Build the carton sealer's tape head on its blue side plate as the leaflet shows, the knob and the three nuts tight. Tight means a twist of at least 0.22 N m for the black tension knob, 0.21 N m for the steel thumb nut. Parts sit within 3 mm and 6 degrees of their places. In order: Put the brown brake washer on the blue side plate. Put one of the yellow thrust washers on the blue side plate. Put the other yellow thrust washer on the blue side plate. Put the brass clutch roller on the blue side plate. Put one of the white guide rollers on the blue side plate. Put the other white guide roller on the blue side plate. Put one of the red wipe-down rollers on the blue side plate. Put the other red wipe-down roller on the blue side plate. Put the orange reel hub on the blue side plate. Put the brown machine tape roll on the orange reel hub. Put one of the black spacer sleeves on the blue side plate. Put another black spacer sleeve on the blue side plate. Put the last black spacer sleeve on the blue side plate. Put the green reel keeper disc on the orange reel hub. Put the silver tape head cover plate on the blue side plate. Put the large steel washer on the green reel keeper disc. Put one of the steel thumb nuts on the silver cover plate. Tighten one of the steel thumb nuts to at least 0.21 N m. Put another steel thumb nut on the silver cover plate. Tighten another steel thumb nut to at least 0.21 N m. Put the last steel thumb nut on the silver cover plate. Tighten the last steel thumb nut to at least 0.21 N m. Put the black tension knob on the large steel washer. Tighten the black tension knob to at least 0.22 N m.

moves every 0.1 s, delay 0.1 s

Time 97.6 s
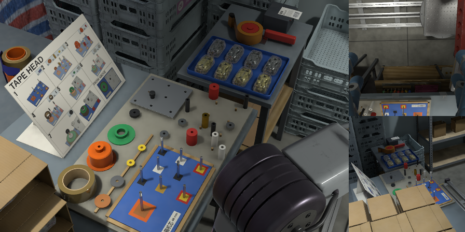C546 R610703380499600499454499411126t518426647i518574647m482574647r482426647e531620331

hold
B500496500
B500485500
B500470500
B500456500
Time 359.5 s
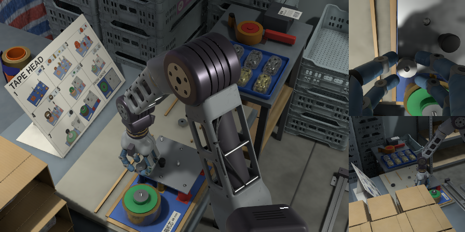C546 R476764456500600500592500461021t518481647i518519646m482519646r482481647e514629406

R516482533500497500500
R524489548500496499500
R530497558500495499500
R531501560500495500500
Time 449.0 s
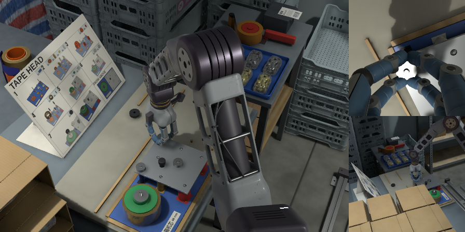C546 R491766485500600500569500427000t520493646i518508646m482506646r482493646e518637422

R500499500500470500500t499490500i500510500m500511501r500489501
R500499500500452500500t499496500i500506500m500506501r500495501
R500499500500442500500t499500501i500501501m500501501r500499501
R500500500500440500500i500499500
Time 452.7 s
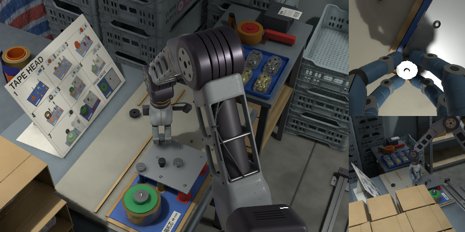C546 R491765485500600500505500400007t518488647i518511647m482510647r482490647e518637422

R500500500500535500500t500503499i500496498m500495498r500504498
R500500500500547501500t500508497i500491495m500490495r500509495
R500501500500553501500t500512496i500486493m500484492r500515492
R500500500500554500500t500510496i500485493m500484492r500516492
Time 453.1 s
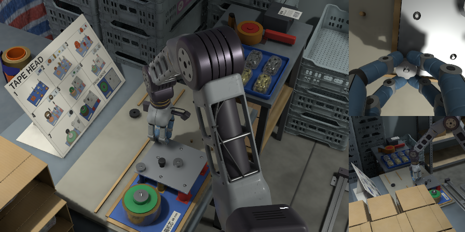C546 R491765485500600500459500409002t519489646i518507647m482507647r482493647e518636422

R500500500500554500500m500484492
R500499500500554501500
R501499500500554501500
R501500500499554500500
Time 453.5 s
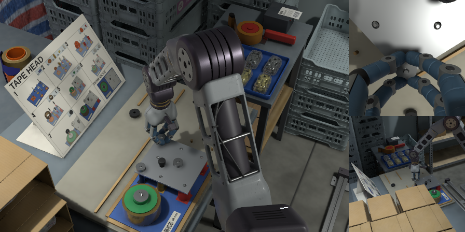C546 R491766485500600500407500463000t519492645i518505646m482506647r482494646e518636422

R501500500499555500500
R500499500500555501500
R500499500500554501500
R501500499500554500500
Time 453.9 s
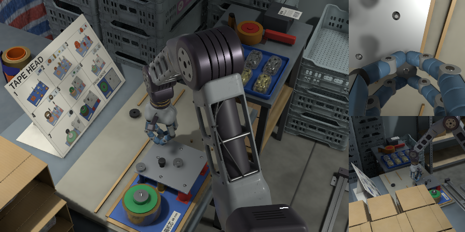C546 R491766485500600500408500539000t519492645i518505646m482506647r482494646e518637422

R501500499499554500500
R500499499500554501500
R500499499500555501500
R500500499500555500500
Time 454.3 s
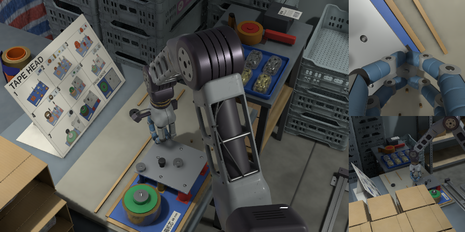C546 R491766485500600500460500592000t519492645i518505646m482506647r482494646e518637422

R500500499499554500500
R500499499500554501500
R500500499500554501500
R500500499500554501500
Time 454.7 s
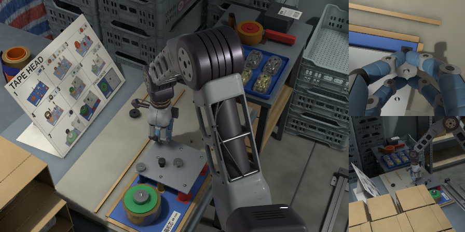C546 R491766485500600500536500593000t519492645i518505646m482506647r482494646e518637422

R499500500499554501500
R499500500500555500500
R499499500500555500500
R499499500500552501500
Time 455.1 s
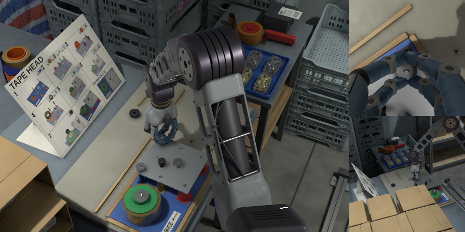C546 R491766485500600500591500542000t519492645i518504646m482507647r482495646e518637423

R499500500500540501500i500489494r500512494
R500500500500496500500i500489494r500512494
Rr500512494
hold
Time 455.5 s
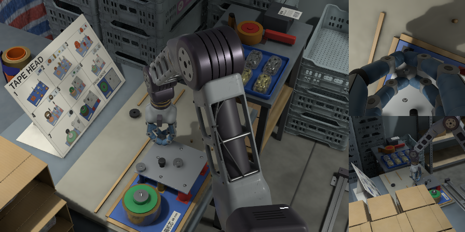C546 R491766485500600500600500500000t519491645i518504645m482508647r482496646e518637423

Rm500485493
Rr500514493
hold
R500500500500505500500
R500500500500511500500
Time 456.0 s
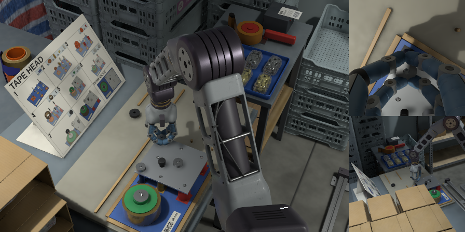C546 R491766485500600500600500509000t519492645i518504646m482507647r482495646e518637423

R500500500500515500500
R500500500500515500500t499508497m500484492
R500500500500511500500m500483492
hold
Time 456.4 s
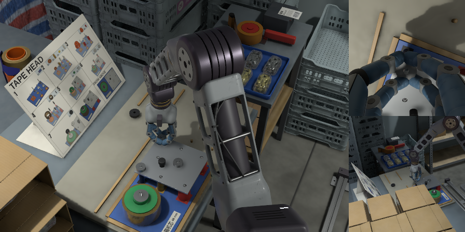C546 R491766485500600500599500490000t519491646i518503645m482508647r482497645e518637423

hold
R500500500500496500500
R500500500500490500500t499506497i500494496m500487493r500508495
R500500500500487500500t499499499i500504499m500498497r500498499
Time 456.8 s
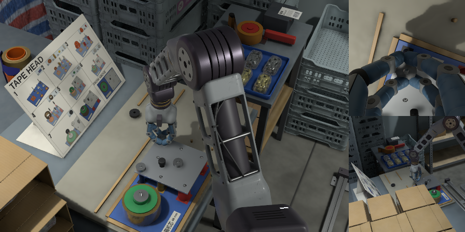C546 R491766485500600500600500493000t519491646i518503645m482508647r482496645e518637423

R500500500500487500500t499493501i500511501m500507499r500489501
R500500500500490500500t499492501i500513501m500509500r500488501
R500499500500493500500t500492502i500514503m500510501r500487502
R500499500500496500500t500497501i500512503m500506501r500488502
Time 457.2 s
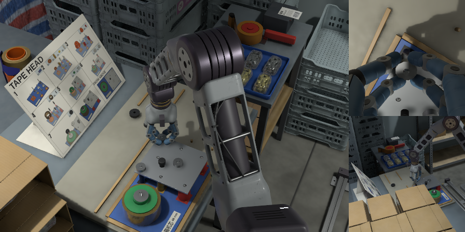C546 R491766485500600500600500510011t518485646i518512645m482514646r482488646e518637423

Ri500504501m500502500r500494501
Ri500499500r500500501
Rm500499500r500503500
Rt500498499i500500499m500502500r500501499
Rt500495499i500504499m500505500r500496499
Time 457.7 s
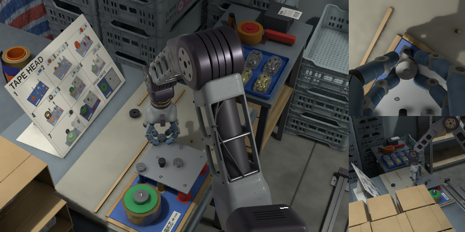C546 R491766485500600500599500512019t518483647i518518647m482517646r482482647e518637423

R500499500501500500500t500494500i500506500m500506500r500494500
R500495500m500505500r500495500
R499490501
R497483505t500499500
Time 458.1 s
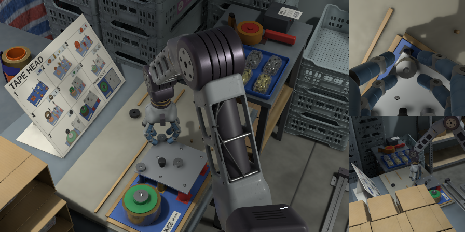C546 R491764485500600500599500512030t518477647i518523647m482523646r482477647e518636422

R493479513
R483482529
R474490544
R469499553499499500500
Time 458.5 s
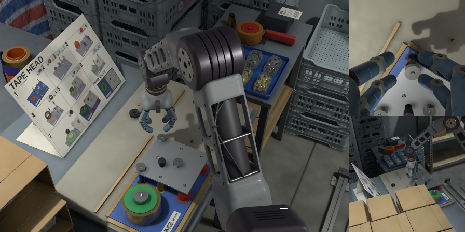C546 R486757493500600500599500512031t518476647i518523647m482523646r482477646e518636422

R469505555
R469513554
R470518551
R475525543
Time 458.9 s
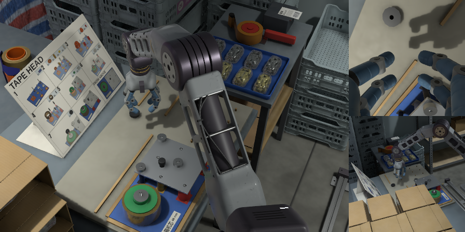C546 R474760515501600499599500513031t518476647i518523647m482523646r482477646e510651438

R481528534
R488527522501499501500
R493524512
R497517505
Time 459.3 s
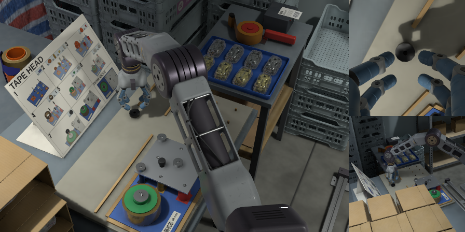C546 R467771528500600499599500514031t518476647i518523647m482523646r482477646e503668449

R499511502
R500504500
hold
hold
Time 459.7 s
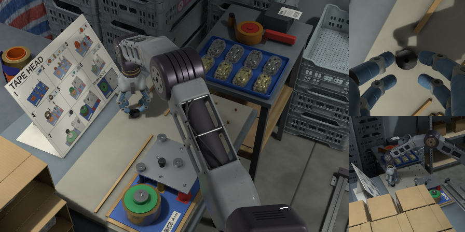C546 R466775529500600500599500514031t518476647i518523647m482523646r482477646e502671451

hold
R500501500
R500504500
R499506500500500499500
R499506500
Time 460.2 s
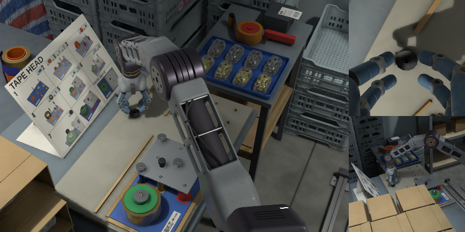C546 R466776529500600500599500514031t518476647i518523647m482523646r482477646e502671451

R499506499
R501506500
R500506500
R500506500
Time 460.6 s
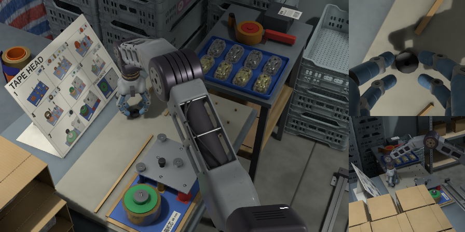C546 R466778529501600500599499514031t518476647i518523647m482523646r482477646e502673452

R500506500
R500506500
R500505500
R500506500
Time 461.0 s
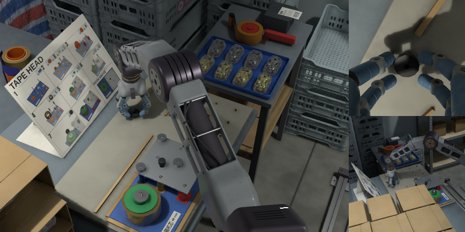C546 R466781529501600500599499514031t518476647i518523647m482523646r482477646e501674452

R500506500
R500506500
R500504500
hold
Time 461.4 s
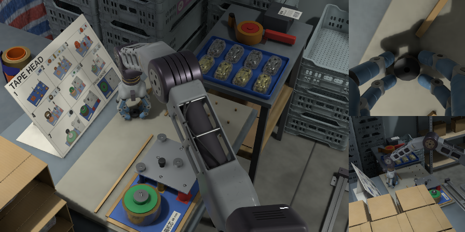C546 R466783529501600500599499514031t518476647i518523647m482523646r482477646e501675453

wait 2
Rt500504500i500496500m500497500r500503500
Rt500505500i500495500m500495500r500505500
Rt500505500i500495500
Rt500505500i500495500m500495500r500505500
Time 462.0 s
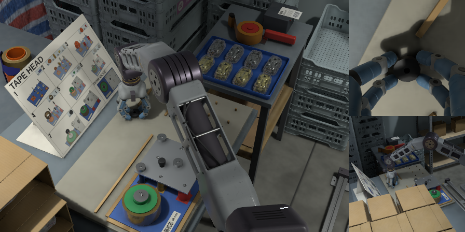C546 R466783529501600500599499514024t518480647i518520647m482520647r482480646e501675453

Rt500505500i500495500m500495500r500505500
Rt500505500i500495500m500495500r500505500
Rt500501500i500494500m500495500r500505500
Rt500503499i500496499m500497499r500503499
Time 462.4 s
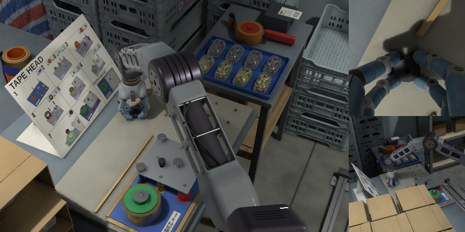C546 R466783529501600500599499514016t518484647i518516647m482517647r482484647e501675453

R500501500t500507497i500490496m500491496r500508496
Rt500511495i500486493m500486494r500514494
Rt500511495i500485493m500486494r500515494
Ri500486494
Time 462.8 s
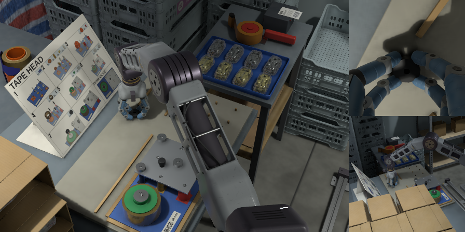C546 R466783529501600500599499514012t518486646i518514646m482515646r482485646e501675453

hold
hold
R500493500
R500486499500498500500
R500477497501490500500
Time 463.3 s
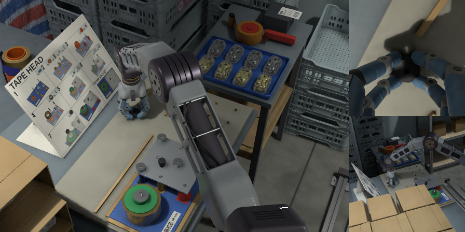C546 R466782529501600500599499514012t519486646i518514646m482515646r482486646e501675453

R501473494500480500500
R502470488500466500500
R503472481500454500500
R503473474500449500500
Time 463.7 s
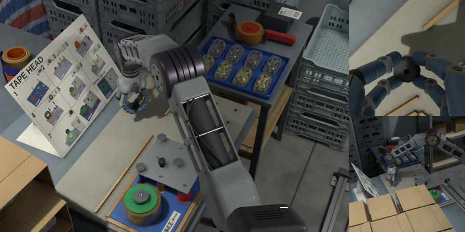C546 R467771525500600501588500548012t519486646i518514646m482515646r482486646e503668449

R503477470500448499500
R503482468500448499500
R504484466500448499500
R504486465499448499500
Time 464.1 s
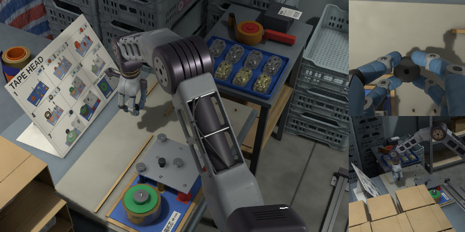C546 R468762512500600501532499595012t519486646i518514646m482515646r482486646e505655439

R504488464499448499500
R504490465499448499500
R505491464500448499500
R505492464500448499500
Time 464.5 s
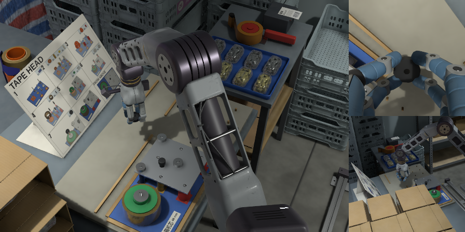C546 R470757498500600501459500591012t519486646i518514646m482515646r482486646e508644429

R504493463499448500500
R504494463499448500500
R505495463500448499500
R505495463500448499500
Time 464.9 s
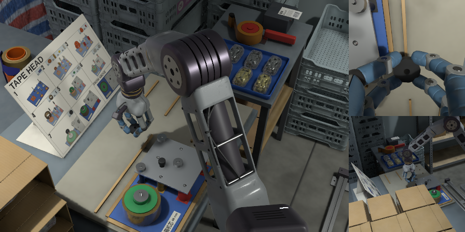C546 R472754482500600501408500539012t519486646i518514646m482515646r482486646e511636418

R504496463499448499500
R504497463499448499500
R504498463500448499500
R505498463500448500500
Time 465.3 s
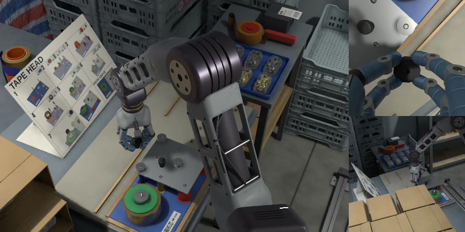C546 R473753467501600500406501467012t519486646i518514646m482515646r482486646e514630408

R505498463500448500500
R505499463499448499500
R504500463500448499500
R504501463500448499500
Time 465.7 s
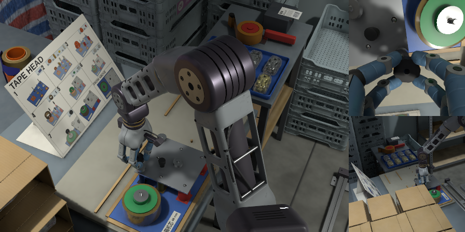C546 R475752452500600501453501412012t519486646i518514646m482515646r482486646e518626398

R504502463500449500500
R504503467499453499500
R504503472499460499500
R503504478500469500500
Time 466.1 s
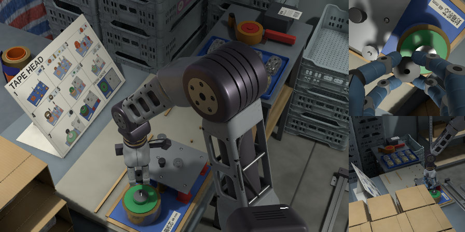C546 R477753437501600501521500402012t519486646i518514646m482515646r482486646e522623390

R503505483500478500500
R501505489499488500500
R501504493
R501503496
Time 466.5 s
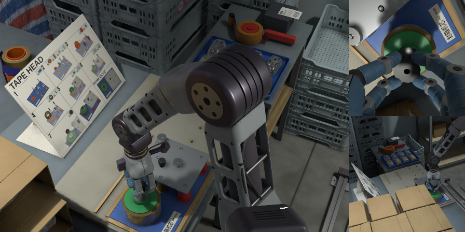C546 R478755431500600500547500412012t519486646i518514646m482514646r482486646e523622387

R500501498500500500500
hold
hold
R500501501
R500503501
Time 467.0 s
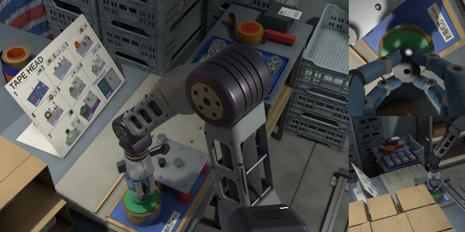C546 R478756430500600500547500412012t519486646i518514646m482514646r482486646e523622387

R500504501
R500505500
R500506500
R500506500
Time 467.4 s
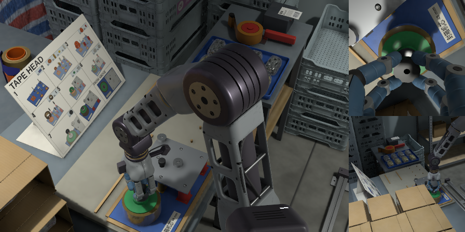C546 R478757431500600500547500412012t519486646i518514646m482514646r482486646e522622388

R500506500
R500505500
R500505500
R500505500
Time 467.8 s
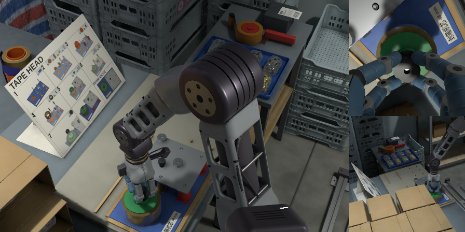C546 R478760430500600500547500412012t519486646i518514646m482514646r482486646e520623389

R500506500
hold
R500500500
hold
hold
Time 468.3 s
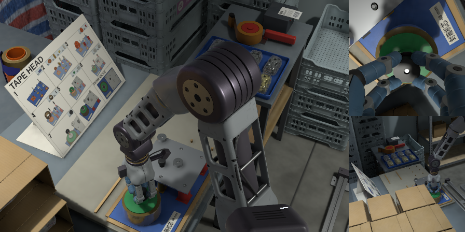C546 R478761431500600500547500412011t519486646i518514646m482514646r482486646e520623390

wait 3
R499500500500511500500t499509497i501486494m501487495r501514494
R499500500500524500500
R500500500500538501500
R500500500500548501500i501487495m501487495r501513495
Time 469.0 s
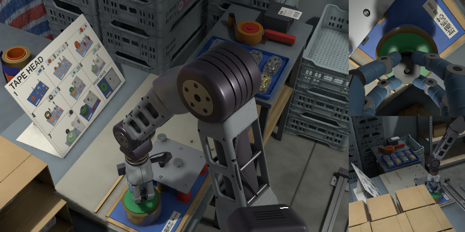C546 R478761431501600500526500404012t518486646i518514646m482514646r482486646e519623390

R500500500500554501500i501487495m501487495r501514495
R500500500500555500500i501487495m501487495r501514495
R500500500500554500500i501487495m501487495r501514495
R500500500500554501500i501487495m501487495r501514494
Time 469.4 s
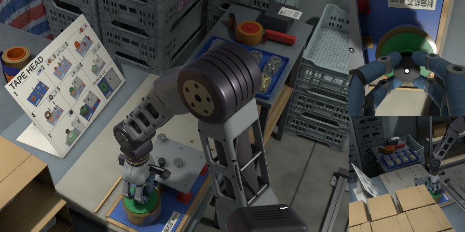C546 R478761430500600500453501412012t518486646i518514646m482515646r482486646e520623390

R500500500500555501500i501487495m501487495r501514494
R500500500499555501500i501487495m501487495r501514494
R500501500499554501500i501486494m501486494r501514494
R500501500500554501500i501487494m501486494r501514494
